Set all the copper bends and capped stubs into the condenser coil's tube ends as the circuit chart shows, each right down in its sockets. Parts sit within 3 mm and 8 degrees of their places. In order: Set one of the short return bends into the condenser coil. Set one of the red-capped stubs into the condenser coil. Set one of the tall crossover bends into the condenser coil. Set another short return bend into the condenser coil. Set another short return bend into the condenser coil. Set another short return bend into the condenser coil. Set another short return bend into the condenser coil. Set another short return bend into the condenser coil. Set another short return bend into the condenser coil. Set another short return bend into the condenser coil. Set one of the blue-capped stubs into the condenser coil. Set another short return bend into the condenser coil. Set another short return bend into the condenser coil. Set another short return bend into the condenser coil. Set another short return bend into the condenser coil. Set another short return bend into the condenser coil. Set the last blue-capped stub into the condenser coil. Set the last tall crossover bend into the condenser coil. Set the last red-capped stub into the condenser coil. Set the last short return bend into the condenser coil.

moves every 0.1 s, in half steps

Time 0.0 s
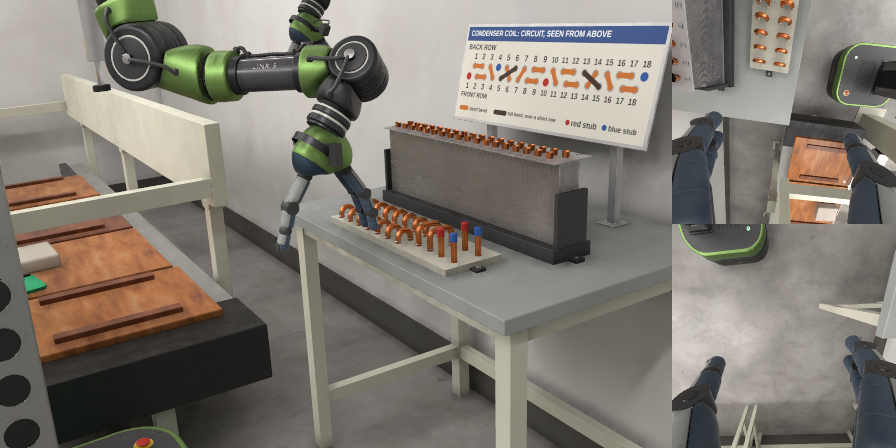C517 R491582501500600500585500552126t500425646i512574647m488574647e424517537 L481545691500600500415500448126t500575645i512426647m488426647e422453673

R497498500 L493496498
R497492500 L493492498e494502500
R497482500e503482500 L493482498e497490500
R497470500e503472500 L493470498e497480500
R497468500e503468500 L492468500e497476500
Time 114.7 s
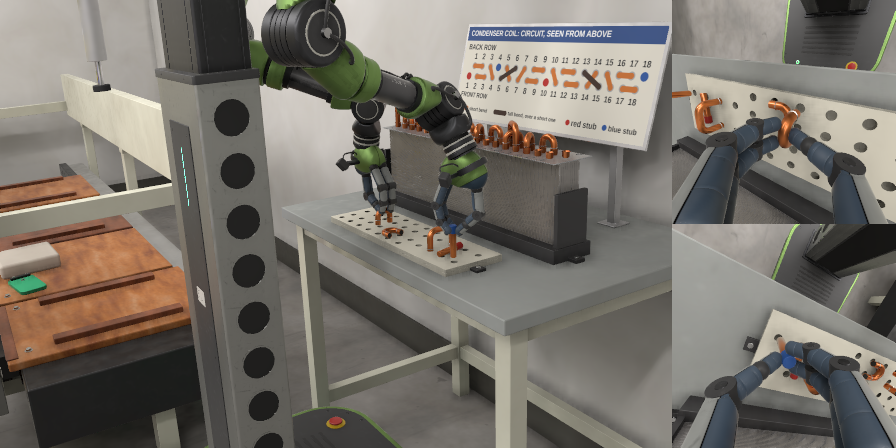C517 R550609583485598510417482553004t500490645i512510646m488511646e485513536 L518613639522591464454542578006t500512645i512489646m488489647e438516656

R511406503500510500500 L519396496497458500500
R520398504500516500500 L524402497497450500500
R527396505500518500500 L533406494499448499500
R535396508499520501500 L538410494499446499500
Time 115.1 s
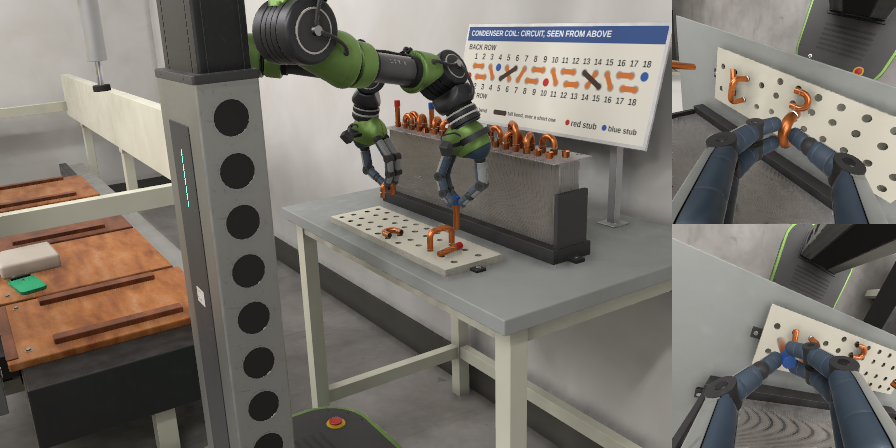C517 R553594583486598511420482558003t500490645i512510646m488511646e483512535 L522597639530590469437543565006t500512645i512489646m488489647e434515656

R544398509499520501500 L543414493499446499500
R551402510499520501500 L550418495497446497500
R558406512500520500500 L554422493497446497500
R565410514500520500500 L560424494497448497500
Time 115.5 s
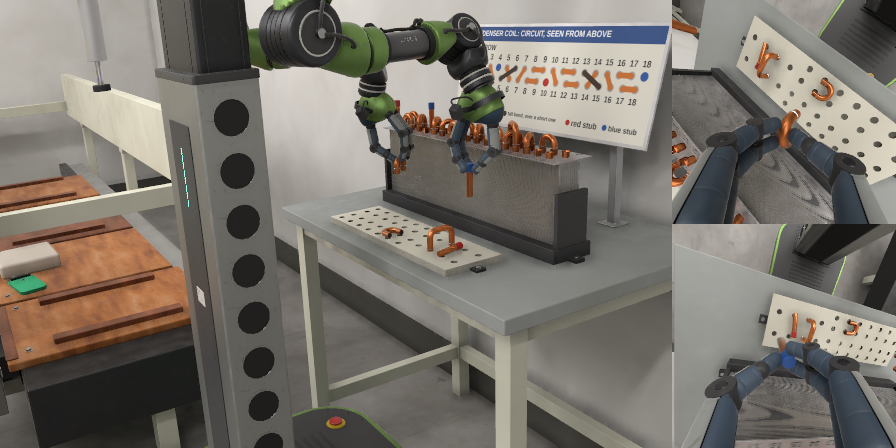C517 R560579585487598512427482566003t500490645i512510646m488511646e485513539 L529584638539589479422545544006t500512645i512489646m488489647e437516656

R570416514500520500500 L563428491499448499500
R574420515500522500500 L568432491499448499500
R581426517500520500500 L571436491500446497500
R586432519500522500500 L574442491499446496500
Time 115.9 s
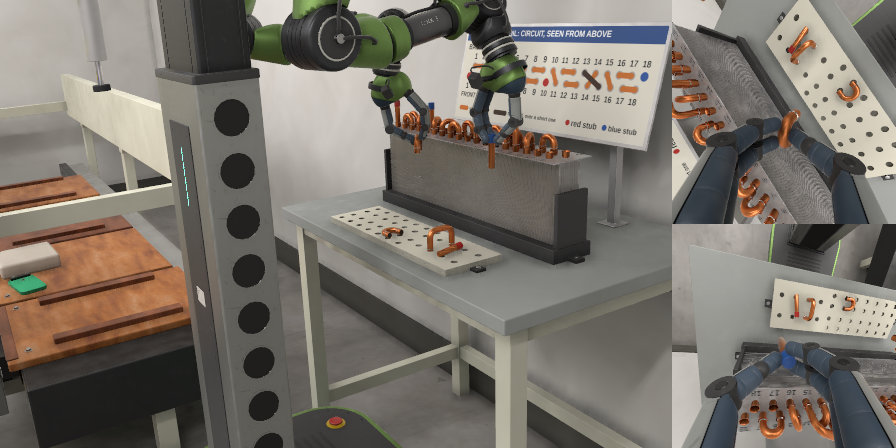C517 R572566587488598514435482574003t500490645i512510646m488511646e494516547 L540573637544589490413546520006t500512645i512489646m488489647e446517655

R590438517500520500500 L577446491497448491500
R594446519500520500500 L580452492496448490500
R597452519500520500500 L581458490496450490500
R600464522500520500500 L584464490497448494500
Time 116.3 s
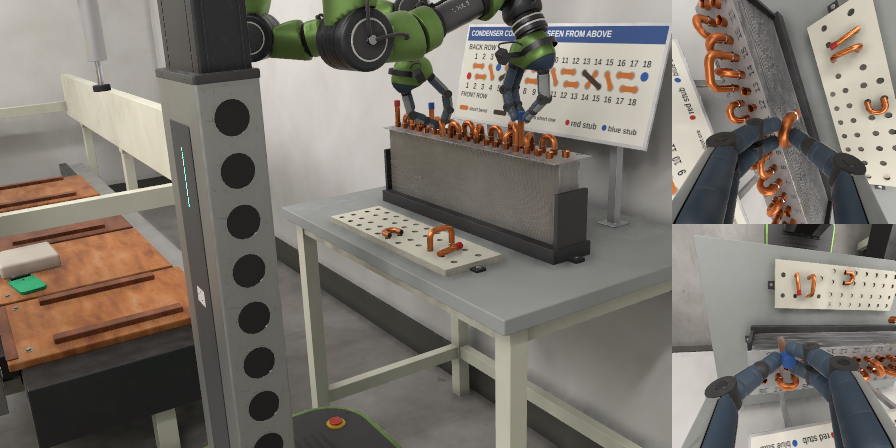C517 R584559590490598515442482580003t500490645i512510646m488511646e508518555 L551566636549587501413549497006t500512645i512489646m488489647e456518653

R601476521500520500500 L587470490499448499500
R595494520499518499500 L589478490500448503500
R584510517499516499500 L592488491501450504500
R565526514 L588508489501458504500
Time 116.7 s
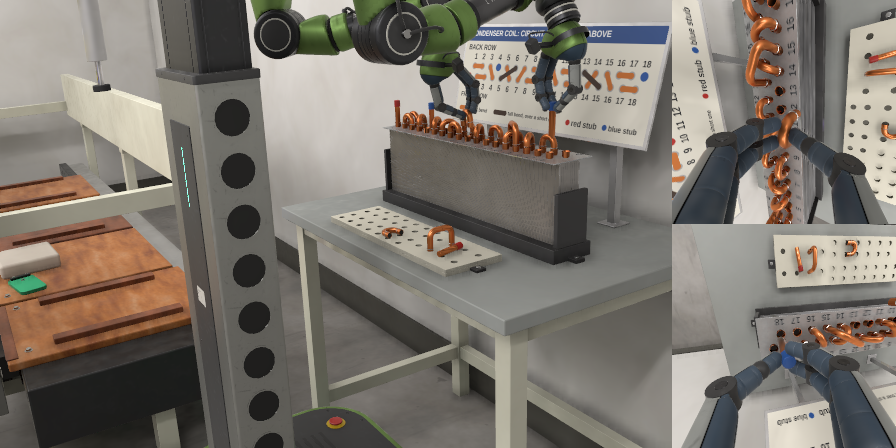C517 R602556593491598516452482586003t500490645i512510646m488511646e522516562 L566562634547587516418549471006t500512645i512489646m488489647e471516650

R544534509 L580528492500466503500
R522536506 L554540493
R508530503 L530542497500488500500
L510530499
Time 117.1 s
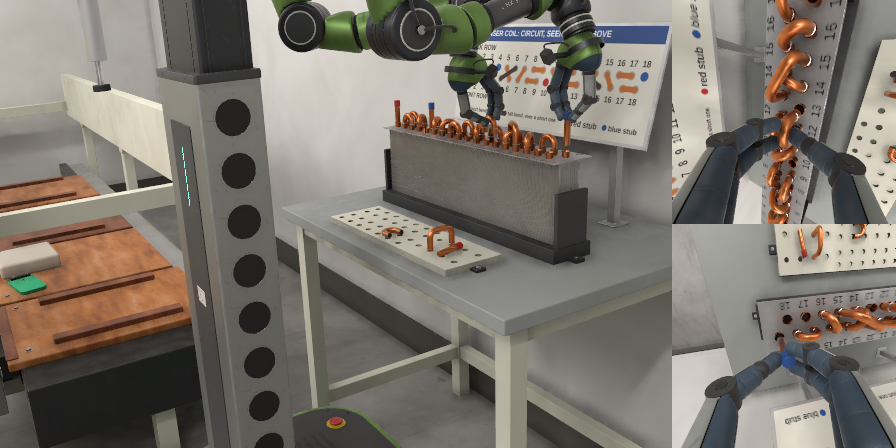C517 R608561594492598516454482587003t500490645i512510646m488511646e526515564 L577567633542588523422548459006t500512645i512489646m488489647e482514647

hold
R497502500
hold
hold
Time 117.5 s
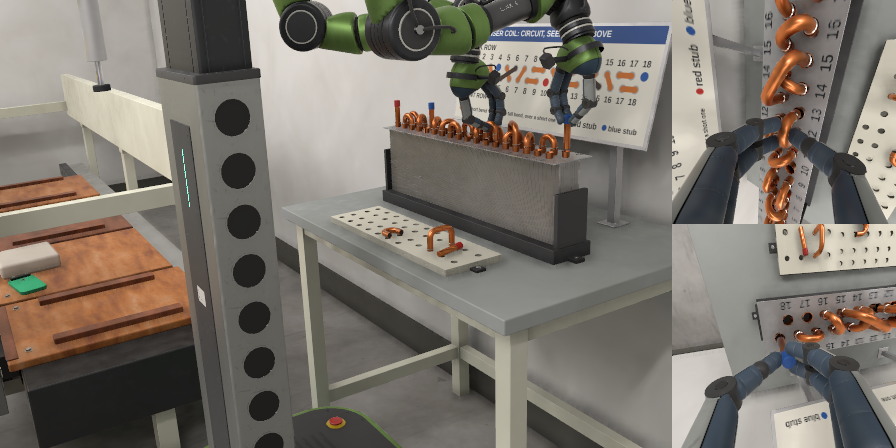C517 R608563594492598516454482587003t500490645i512510646m488511646e526515564 L577569633542588523423548458006t500512645i512489646m488489647e483514647

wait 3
R496496501 L496498501
Rm500493497 Lt500492497i500508497m500509496
L496498501
R496498501
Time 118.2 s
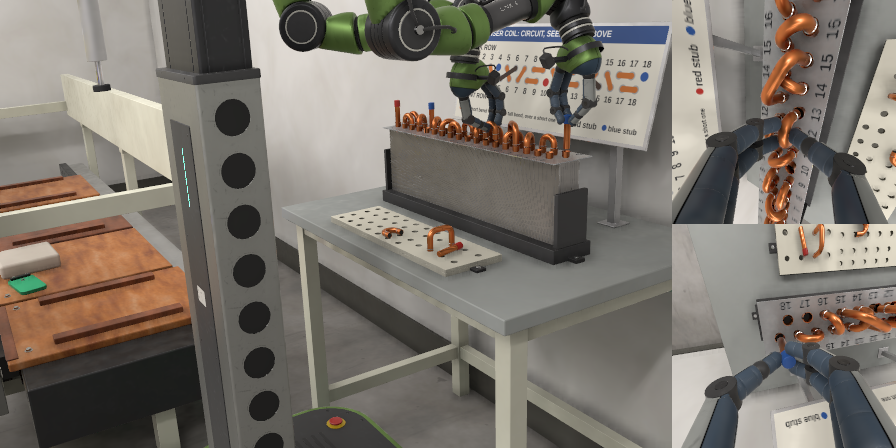C517 R608562594492598516454482587003t500490645i512510646m488511646e526515564 L577569633542588523423548458006t500512645i512489646m488489646e483514647

hold
hold
R494500500497500500500 L499500501500504503500
L499502501501506504500
R494502500496500501500 L499504501501506504500
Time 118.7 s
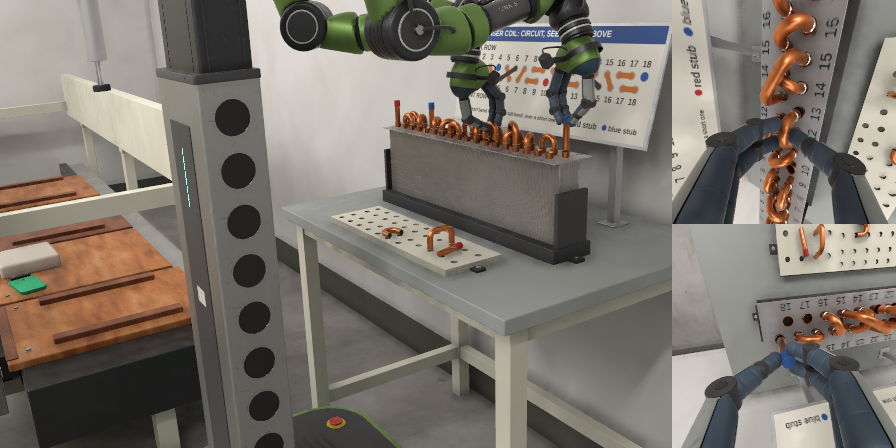C517 R607563594492599515454483587003t500490645i512509646m488511646e526515564 L577569633542588523422548459006t500512645i512489646m488489646e483513647

R496504501497500500500 L499506501500504503500
R497506500 L499506501
R497508500 L499506501
R497510500 L497508500
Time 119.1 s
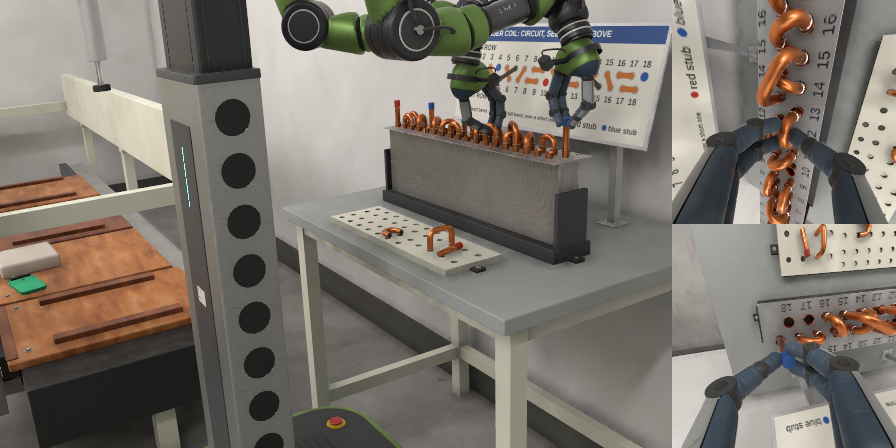C517 R607564594492599514454484587003t500490645i512509646m488511646e526515564 L577571633541589522421546461006t500512645i512489646m488489646e484513647

R497510500 L497512500
R497512500 L497512500
R497510500 L497512500
R497508500 L497508500
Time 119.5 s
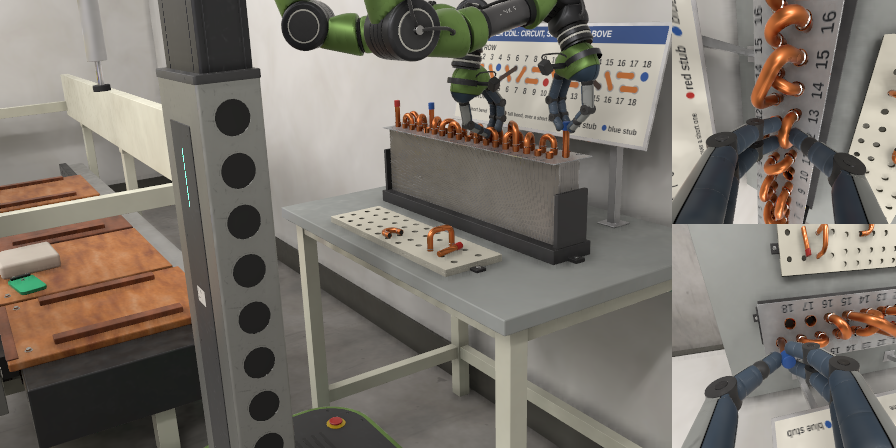C517 R607566594492599514454484587003t500490645i512510646m488511646e526515564 L577573633541589522421546461006t500513645i512489646m488489646e484513647

hold
hold
hold
R499500501t500504499i500497499m500496499 L496500498t500496499i500504499m500504499
Rt500500501i500500501m500500501 Lt500501500i500501500m500501500
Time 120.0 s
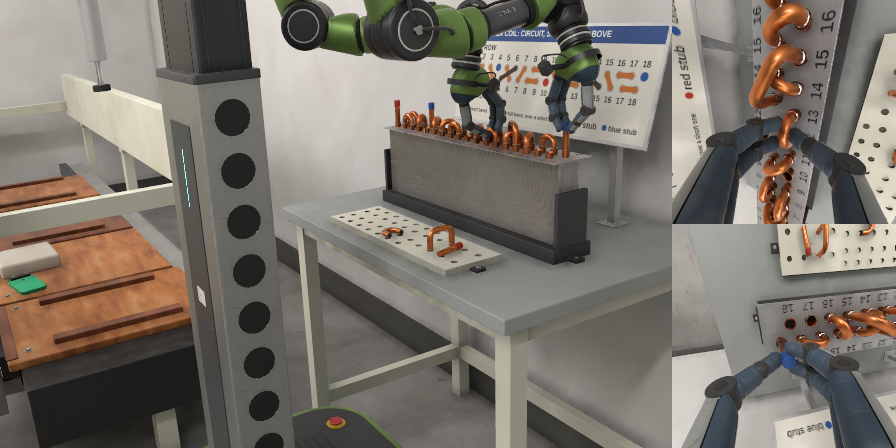C517 R607566594492599514454484587004t500490645i512509646m488511646e526515564 L577573633541588522421547461007t500513645i512489646m488489646e484513647

Rt500498500i500502500m500502500 L493498498t500502500i500499500m500499500
R496498501t500497500i500503500m500503500 L493496498t500503500i500497500m500497500
R497494500t500496499i500504499m500504499 L492482497t500503500i500496500m500496500
R497488500t500495500i500506500m500505500 L490464495500502500500
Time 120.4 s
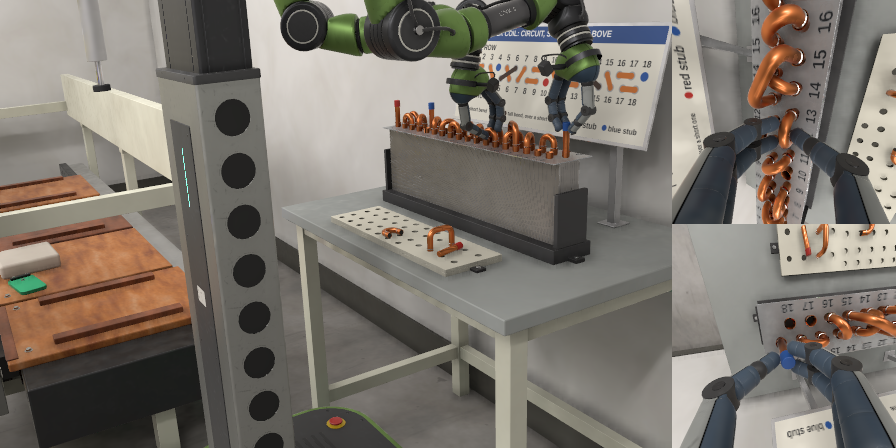C517 R607566594492599514454484587010t500486645i512513646m488514646e526515564 L577572633541589522421546461013t500516645i512486647m488486647e483513647

R499480499 L483438491499508496500t500502500
R499474499t500497500i500503500m500501500 L475422485496516490500
R496466496i500501500 L461430473495528488500i500499500m500499500
R490462493t500499500m500499500 L453452464495538488500
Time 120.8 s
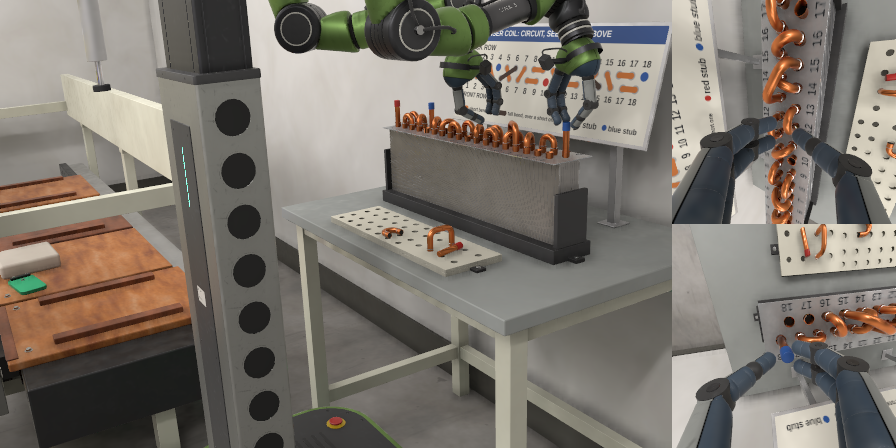C517 R607563594492599514454484587018t500482645i512517646m488517646e526515564 L574562631545587518420549465017t500518645i512484647m488484647e479515648

R484460485 L445482458497546494500
R477460478501500501500 L445506456499550499500
R469464469504500502500 L446524457500550503500
R462470462506500503500 L449534460503550506500
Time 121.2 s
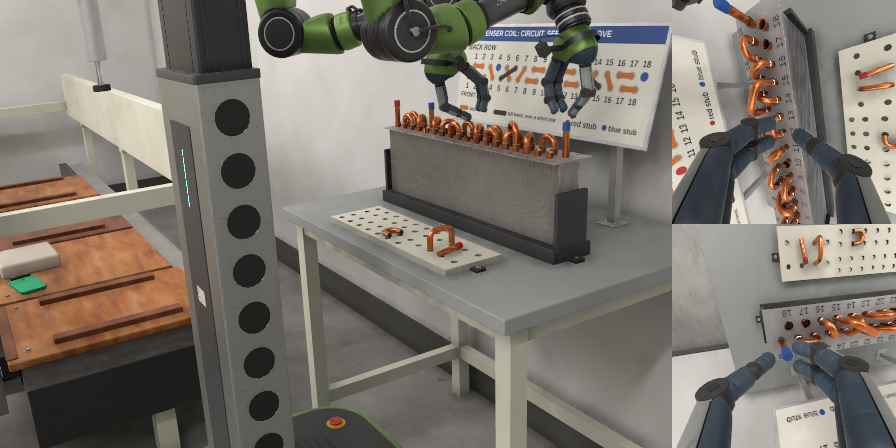C517 R605557592492599514454484587018t500482645i512517646m488517646e524516563 L567561625550586506415550483017t500518645i512483647m488483647e471516649

R456478456506500503500 L452542460504550507500
R455482455506500503500 L455546463504550507500
R454486453507500504500 L457550466504550510500
R454488453507500504500 L460554469507550513500
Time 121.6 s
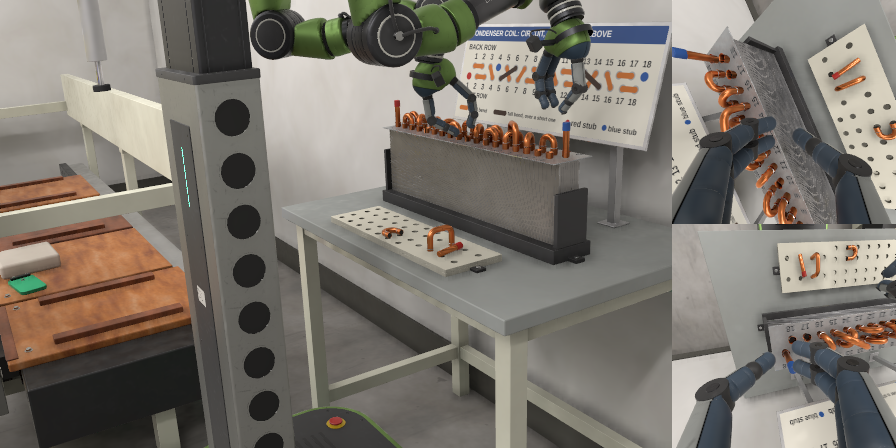C517 R598554584490598518454480587018t500482645i512517646m488517646e517517559 L559568618546588493412547510017t500518645i512483647m488483647e467517649

R454492453507500504500 L464554470507548516500
R454496453506500503500 L467556471508548517500
R455500452506500503500 L470556473509546519500
R454502453506500503500 L471558475511546520500
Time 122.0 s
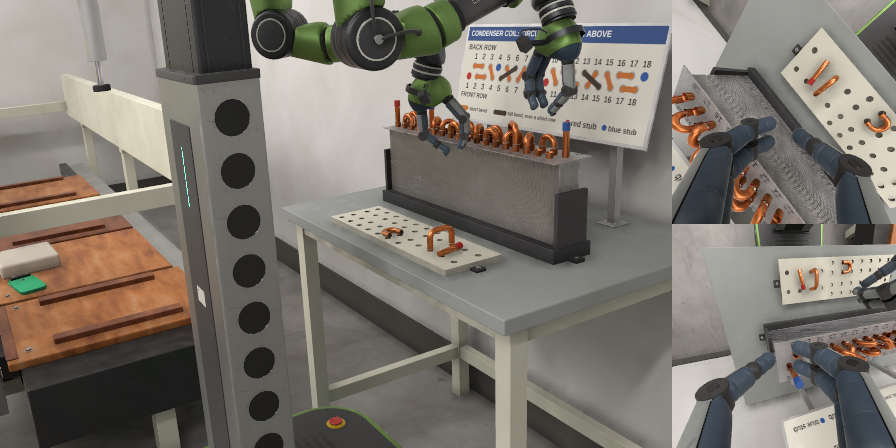C517 R591553577488597521455476586018t500482645i512517646m488517646e510518556 L554577613536592486414538535017t500518645i512483647m488483647e469517648

R454504453506500503500 L473558476511546520500
R455508455506500503500 L475560479511546520500
R458510457506500503500 L477564481509548516500
R460514460506500503500 L479566481509548513500
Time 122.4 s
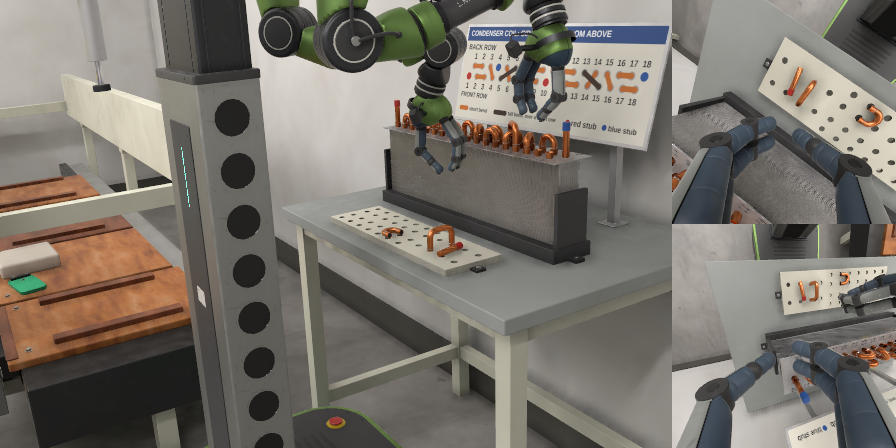C517 R585554571487596524455472585018t500482645i512517646m488517646e502517554 L550585610524596485421528554017t500518645i512483647m488483647e474516645

R464516465 L479568484508550509500
R469518469504500502500 L482570484507550507500
R473520474 L483576488507550507500
R478520479 L486580488507548507500
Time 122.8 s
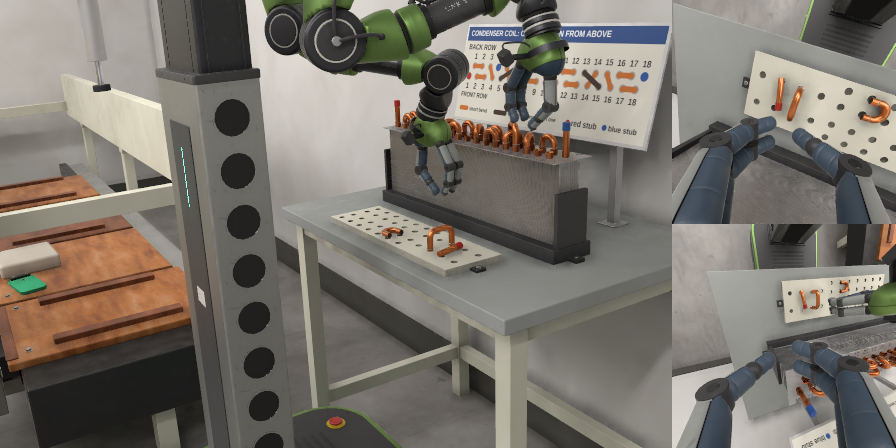C517 R579557565486595527456469584018t500482645i512517646m488517646e496517554 L547598607513598484439521577017t500518645i512483647m488483647e477514642

R484520485 L489588491507538504500
R489520491 L492590494504524502500
R492516494 L494580497
R493514498 L497562497
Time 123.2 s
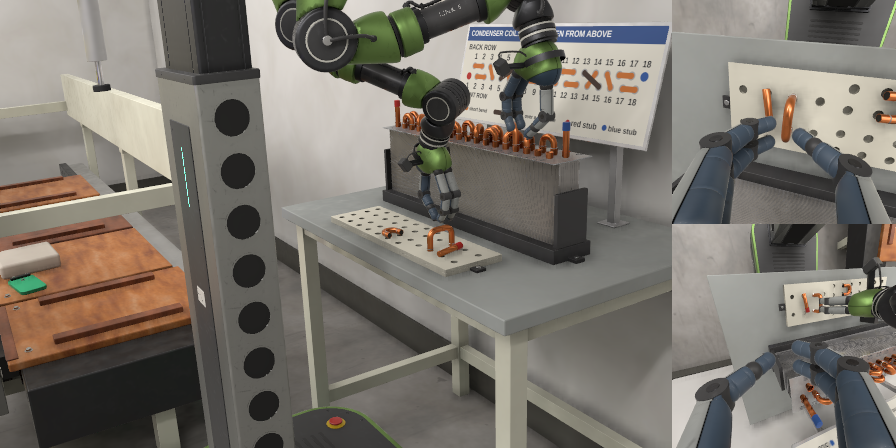C517 R578560563485595527456469584018t500482645i512517646m488517646e493516554 L546612606508599485452517586017t500518645i512483647m488483647e484512637

L499536499500502500500
L497518500
hold
hold
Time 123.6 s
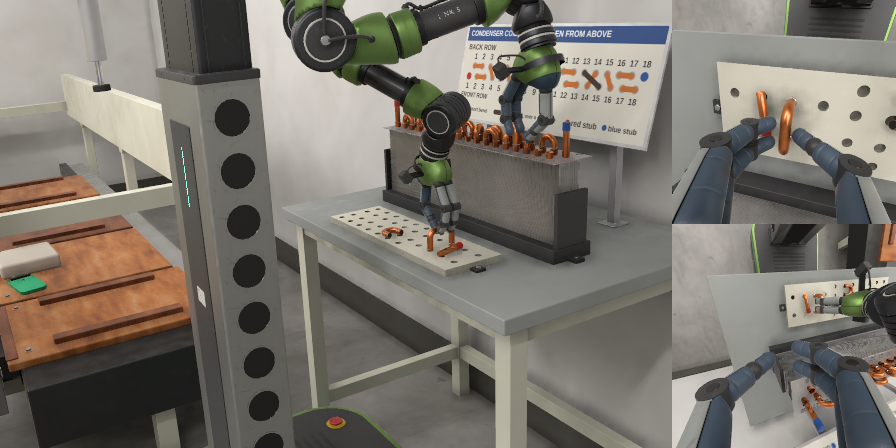C517 R577561563485595527456469584018t500482645i512517646m488517646e493516554 L546617606508599485453517587017t500518645i512483647m488483647e487510635

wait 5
L500500500
hold
hold
hold
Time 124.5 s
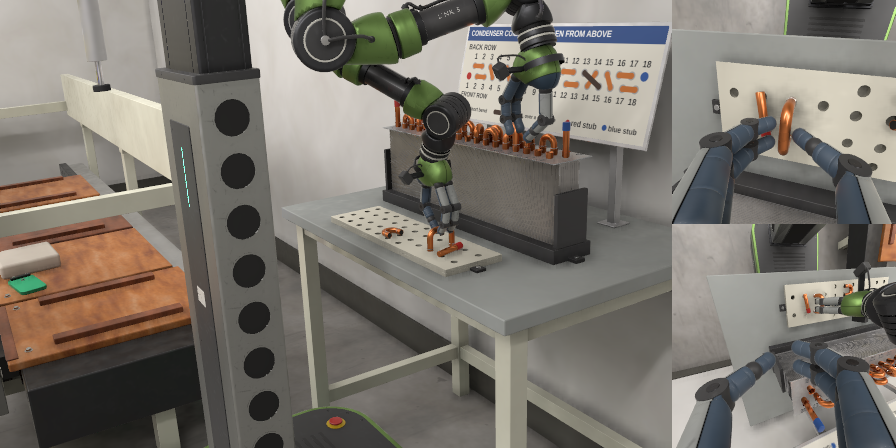C517 R577561563485595527456469584018t500482645i512517646m488517646e493516554 L546617606508599485453517587017t500518645i512483647m488483647e488510635

hold
L499496501t500495500i500506500m500505500
hold
Lt500495500i500506500m500505500
Lt500499500m500506500
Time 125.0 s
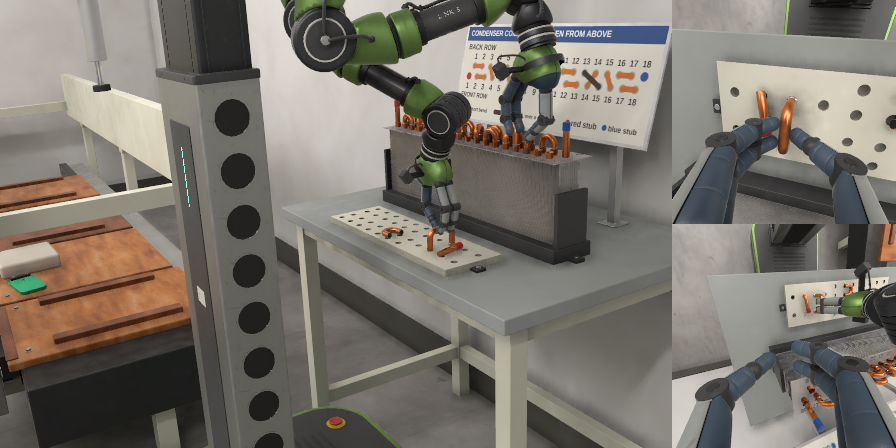C517 R577561563485595527456469584018t500482645i512517646m488517646e493516554 L546616606508599485453517587010t500514646i512487647m488487647e488510635

Lt500496498i500503498m500503498
Lt500492496i500505497m500505497
Lt500489495i500507497m500506497
L497496500m500507497
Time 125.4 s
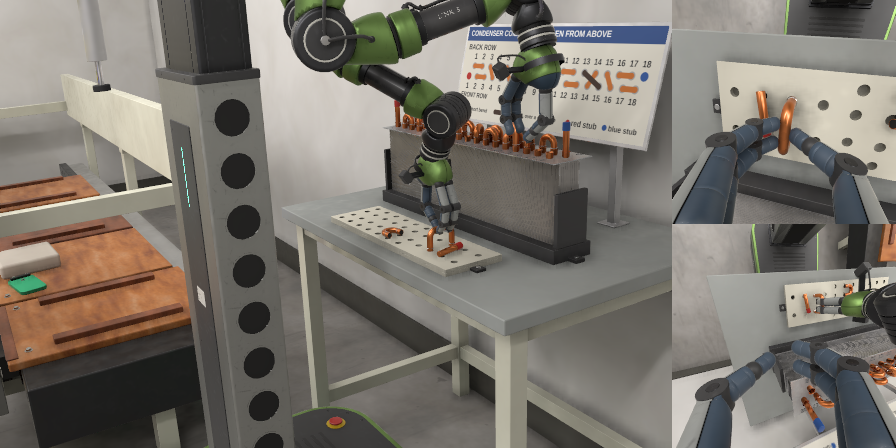C517 R577561563485595527456469584018t500482645i512517646m488517646e493516554 L546616606508599485453517587008t500513645i512488647m488488646e488510635

L497480500i500508497
L497460503
L498428507499504499500
L498398515499510499500
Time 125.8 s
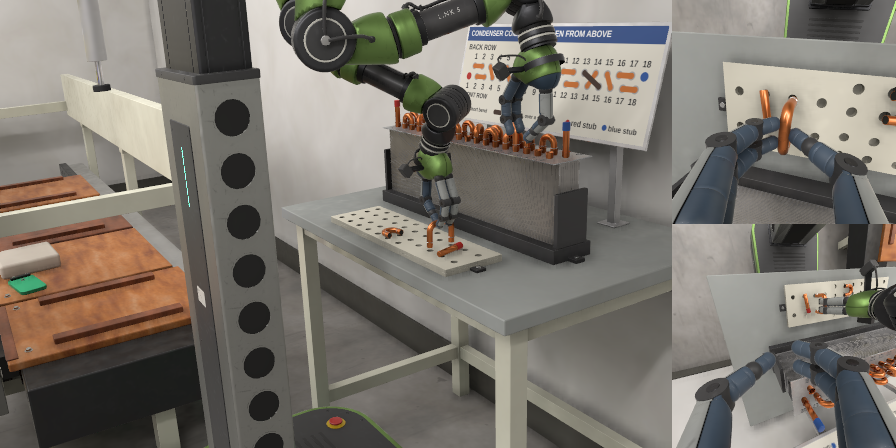C517 R577561563485595527456469584018t500482645i512517646m488517646e493516554 L546612606508599485453517587008t500513645i512488647m488488646e484512637

L499376528499522499500
L501364543500532500500
L502364558500540500500
L506366571500544500500
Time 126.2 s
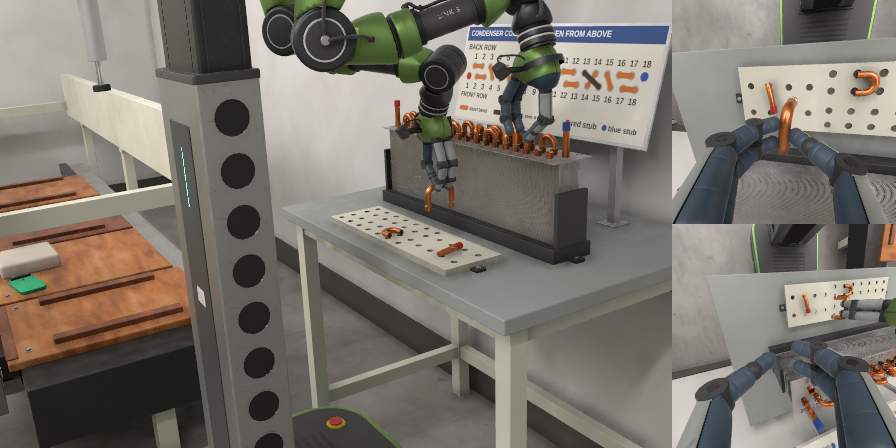C517 R577561563485595527456469584018t500482645i512517646m488517646e493516554 L547592611506598483466518592008t500513645i512488647m488488646e475515644

L507374587500546500500
L508380597500546500500
L509388606500546500500
L509396615501546501500
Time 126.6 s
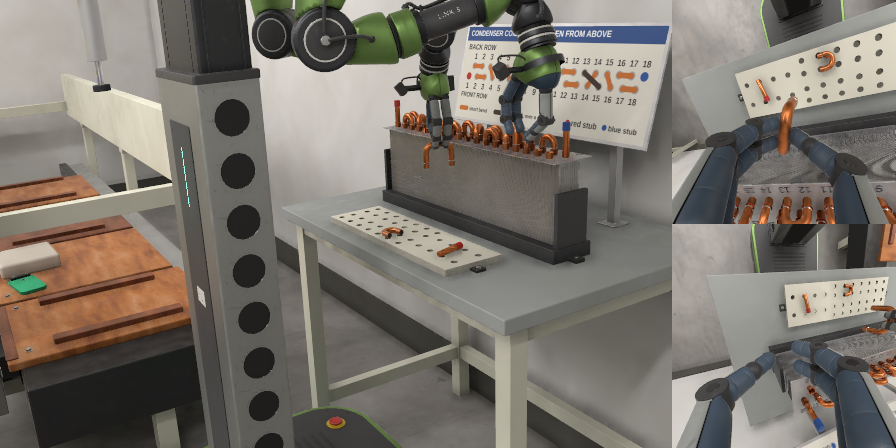C517 R577561563485595527456469584018t500482645i512517646m488517646e493516554 L549573625502598481489519598008t500513645i512488647m488488646e468517649

L510406622503548500500
L511414629503548500500
L512424633501546499500
L513434638501546499500
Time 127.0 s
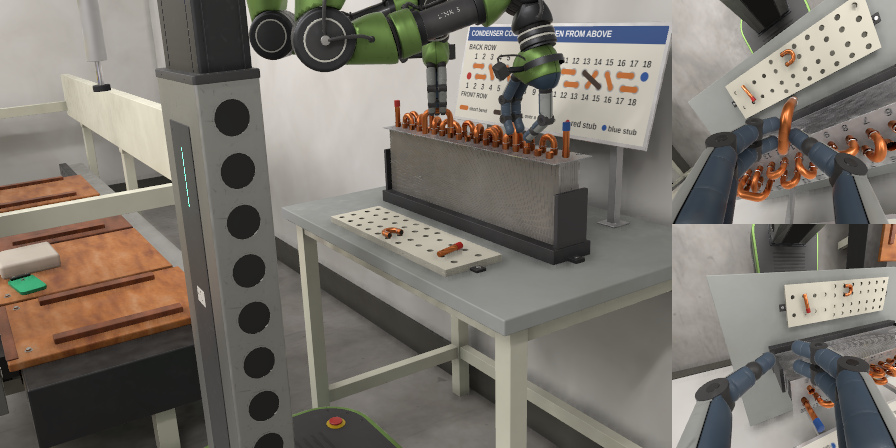C517 R577561563485595527456469584018t500482645i512517646m488517646e493516554 L551559644497598481514519597008t500513645i512488647m488488646e466517651

L513448643500546500500
L515462648501546499500
L515484648501546499500
L513508641501542499500
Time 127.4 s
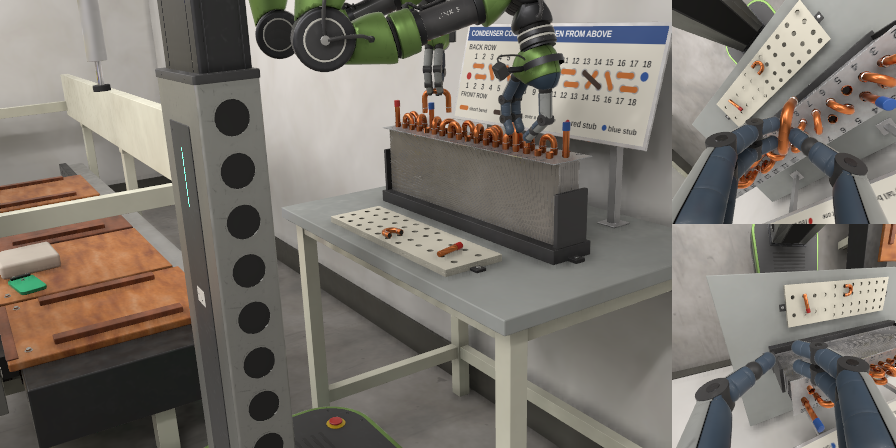C517 R577561563486595527456469584018t500482645i512517646m488517646e493516554 L553553663493598482534520592008t500513645i512488647m488488646e468517654

L510536616501534499500
L507558587503524500500
L504562551
L502554526t500492497
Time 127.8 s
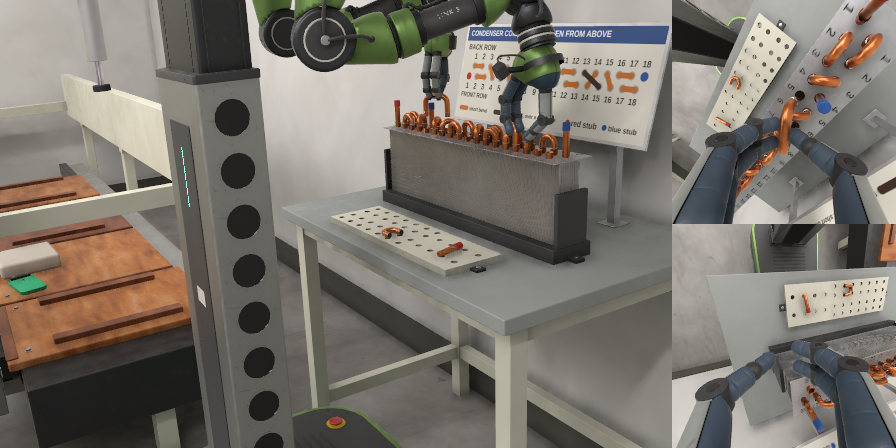C517 R577561563486595527456469584018t500482645i512517646m488517646e492516554 L555560682489598483551520584008t500513645i512488647m488488646e470517656

L500534508
L499518501
hold
hold
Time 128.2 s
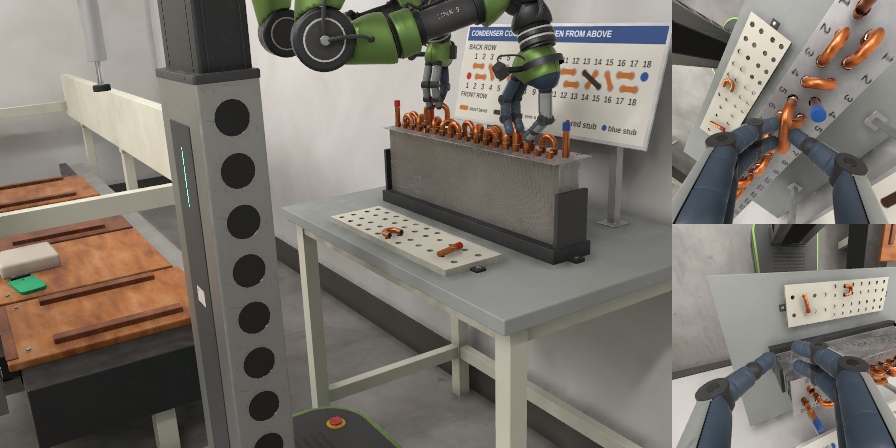C517 R577561563486595527456469584018t500482645i512517646m488517646e492516554 L556564683490598484551519584008t500513645i512488647m488488646e469517656

hold
hold
L497502500497500500500
L497504500493498501500
L497506500
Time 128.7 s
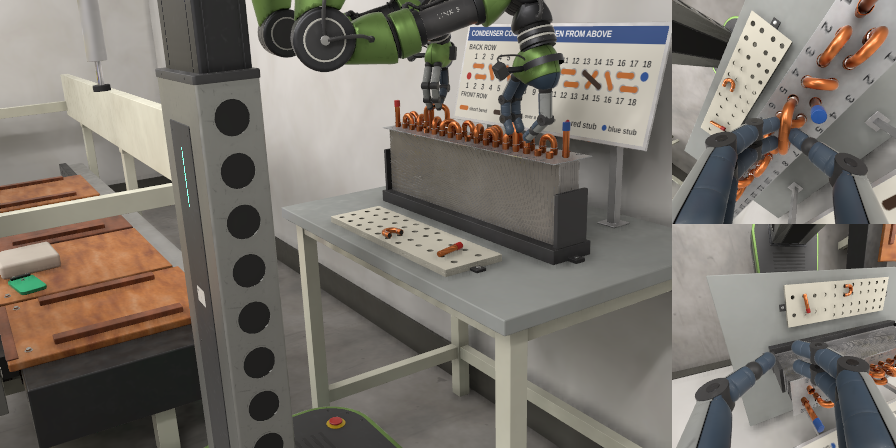C517 R577561563486595527456469584018t500482645i512517646m488517646e492516554 L556565683489598482551520584008t500513645i512488647m488488646e469517656

L497506500
L499506501
L499508501
L497510500
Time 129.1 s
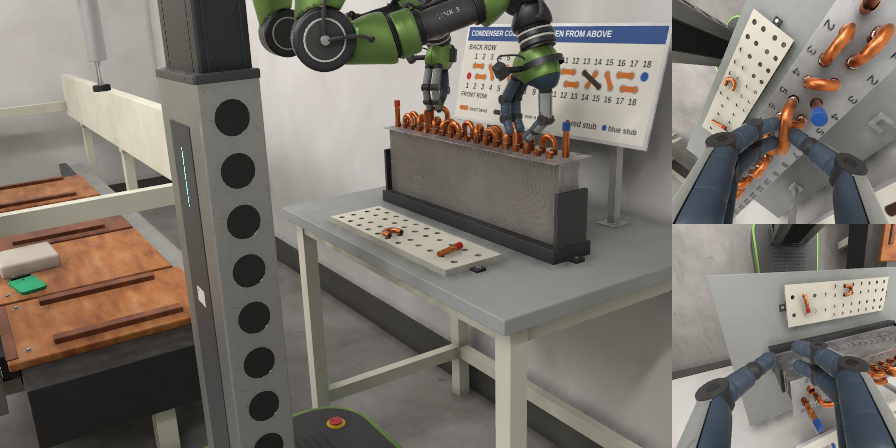C517 R577561563486595527456469584018t500482645i512517646m488517646e492516554 L556566683489598481551522583008t500513645i512488647m488488646e470517657

L497512500
L497512500
L499512499
hold
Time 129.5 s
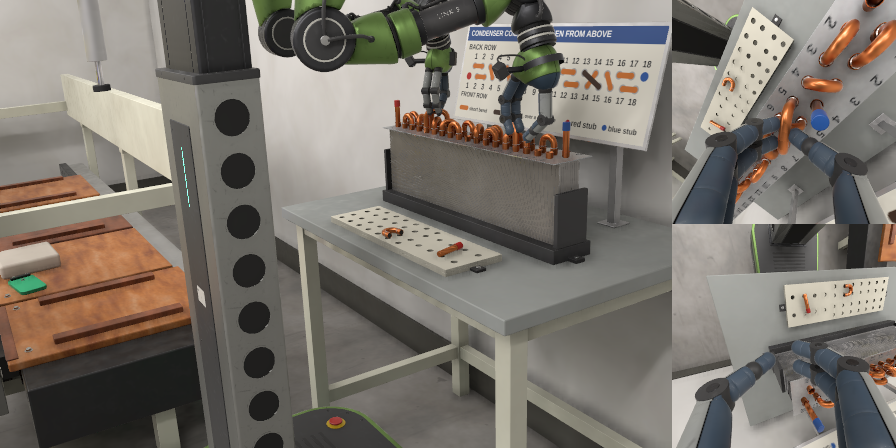C517 R577561563486595527456469584018t500482645i512517646m488517646e492516554 L556568683489598481551522584008t500513645i512488647m488488646e469517657

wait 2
Rm500501500
Rt500492503i500508503m500509503
Rt500473506i500527506m500527506
Rt500457503i500543503m500544503
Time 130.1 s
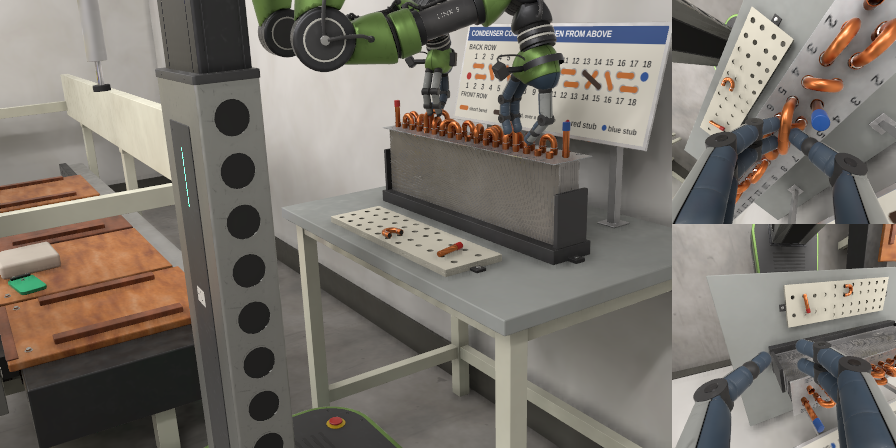C517 R577561563486595527456469584038t500472649i512527650m488527650e493516554 L556568683489598481551522584008t500513645i512488646m488488646e469517657

Rt500457498i500543498m500546498
Rt500468494i500532494m500532494
Rm500516495
hold
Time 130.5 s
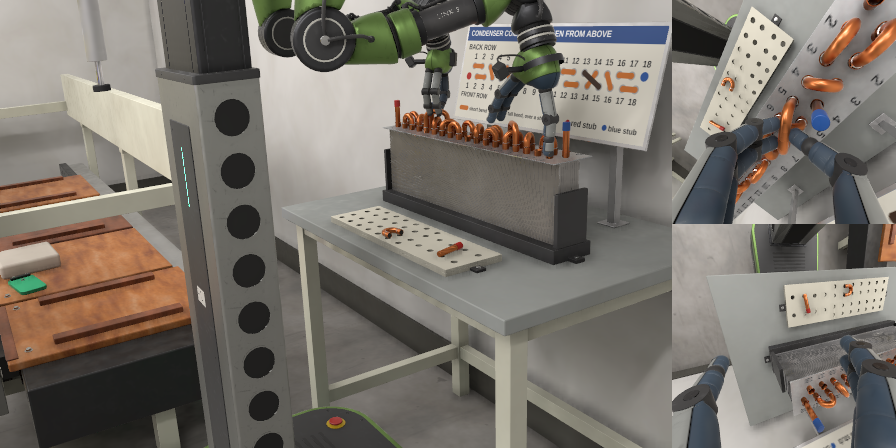C517 R577561563486595527456469584126t500427646i512571648m488572647e493516554 L556568683489598481551522584008t500513645i512488646m488488646e469517657

hold
Rt500504500i500497500m500496500 L499500501t500494498i500506498m500506498
Rt500512500i500488500m500488500 L500500503t500498499i500502499m500502499
Rt500512500m500488500 Lt500501500i500499500m500499500
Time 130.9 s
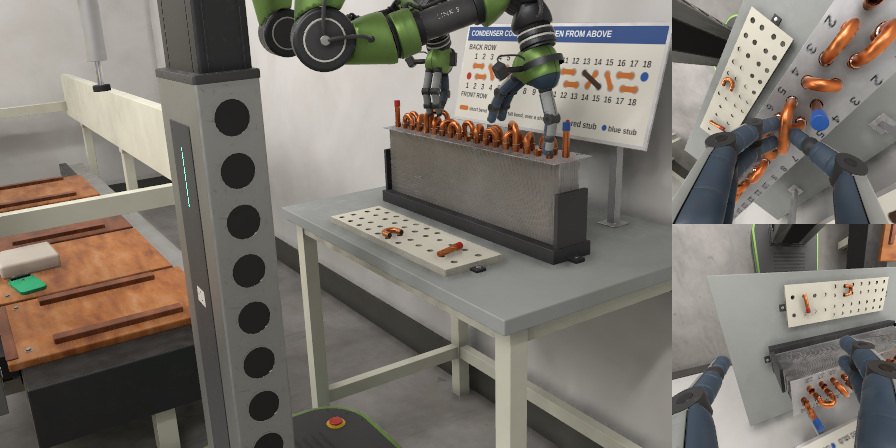C517 R577561563486595527456469584114t500434646i512565647m488565647e493516554 L556568683489598481551522584009t500514645i512487647m488487646e470517657

Rt500511500i500490500m500489500 L500498503t500502500i500498500m500498500
R499494499t500511500i500490500m500489500 L500492503t500503500i500497500m500497500
R499488499t500511500i500489500m500489500 L500484503
R497478500t500511500i500489500m500489500 L499474501t500501500i500498500m500498500
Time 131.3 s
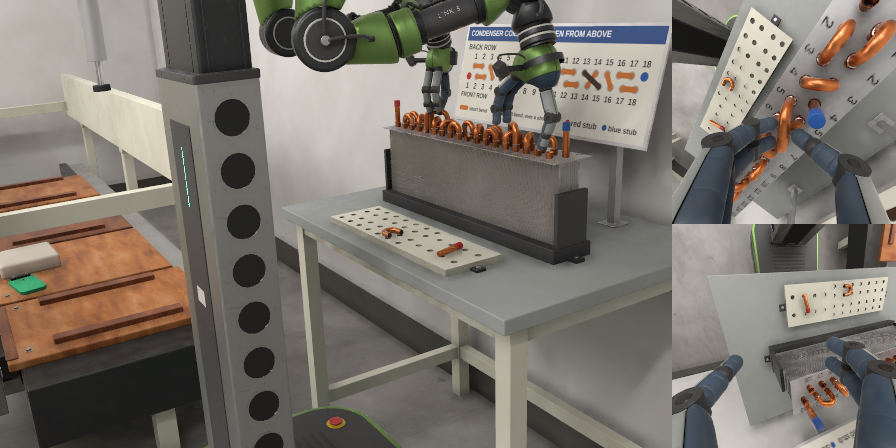C517 R577560563486595527456469584088t500447646i512552647m488551647e493516554 L556567684489598481551522584015t500516645i512485647m488484646e470517657

R496476501t500511498i500489499m500489497 L497466503t500501500i500498500
R493484507497496497500t500511493i500489494m500488493 L488458505m500499500
R487500512493494496500t500512488i500488489m500487487 L480454508500496500500t500501501
R480518519490492493500t500512486i500488485m500488487 L467454514499490501500
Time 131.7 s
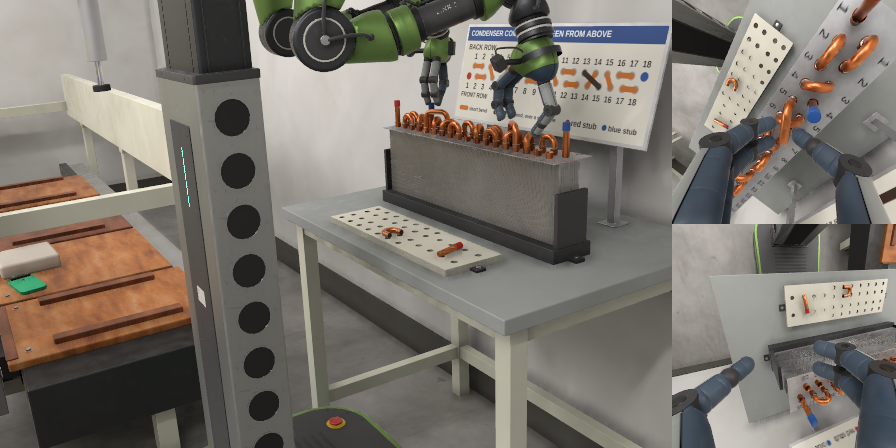C517 R576559564486596525454471584056t500462637i512536639m488535637e492516554 L555561684490598481550522584017t500517645i512483647m488483647e470517657

R474530525490494493500t500511490i500490489m500490491 L458458517499484501500
R468540527493494493500t500511495i500490494m500490496 L451464521499478501500
R468546530495494494500t500510499i500490499m500494499 L448470521499476501500
R466550531495494494500t500505500i500495500m500495500 L448474521499474501500
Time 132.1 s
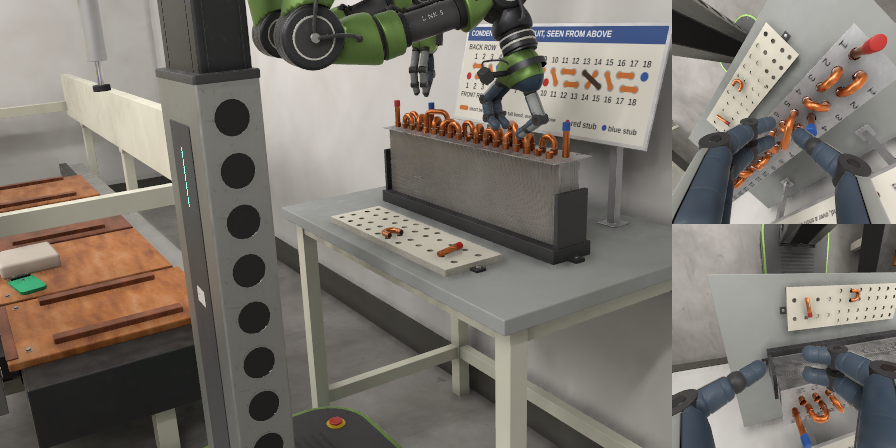C517 R573564568489597521450476584034t500474630i512525631m488525631e487515550 L549556687491597479542522588017t500518646i512483647m488483647e466517657

R466552531495494494500t500505500i500495500m500495500 L448478521497474503500
R466552531t500502499i500499499m500499499 L448482521497474503500
R468552530496496496500t500504498i500497499m500498499 L450484522497474503500
R468552530496496496500t500501500i500499500m500499500 L448484521499474501500
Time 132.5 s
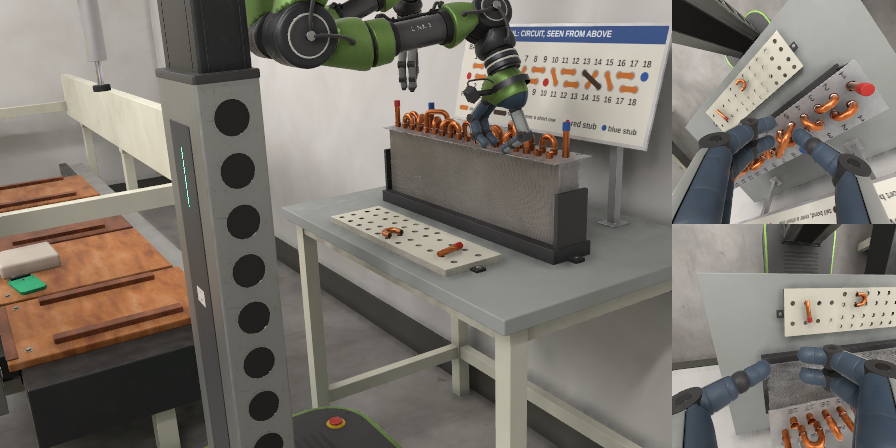C517 R568573573491598517447480583025t500479629i512521630m488521630e484514546 L540553691494597477527524593017t500518646i512483647m488483647e463517656

R468552530494496497500t500503499i500498500m500497500 L447486522499472501500
R468552530496496496500t500500501 L447488522497472500500
R468552530496496496500t500501500m500499500 L447488522497472500500
R469552529496496496500t500499501 L447490522497474500500
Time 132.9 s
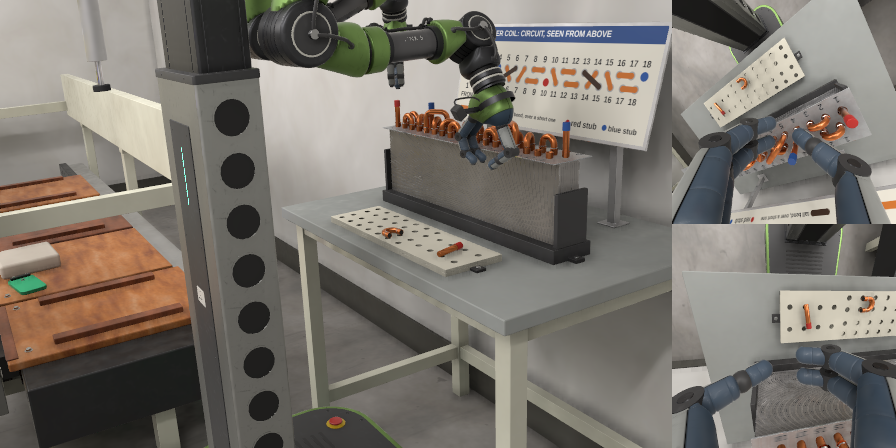C517 R563581578493599514445484582022t500480629i512520630m488519630e483513542 L532551695497597474513526596017t500518646i512483647m488483647e459518654

R468552530 L445492521499474501500
R468552530497496497500 L445492521499474501500
R469552529496496496500 L445494521499474501500
R469552529496496496500 L447496522499474501500
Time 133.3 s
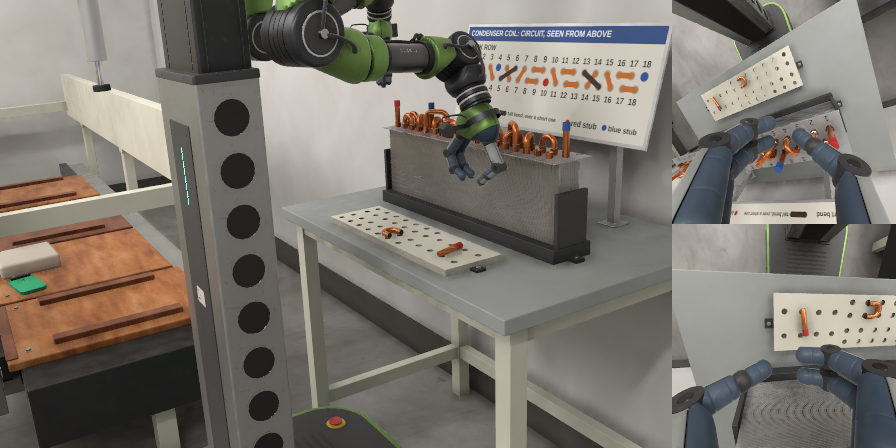C517 R559588582494599512444486581023t500480630i512520630m488519630e485513538 L526550698500596473501527596017t500518646i512483647m488483647e455518653

R469552529496496496500 L445498524497474500500
R469552529494496497500 L444500522497472500500
R469552529494496497500 L444500522497472500500
R469552529494496497500 L445502521499472501500
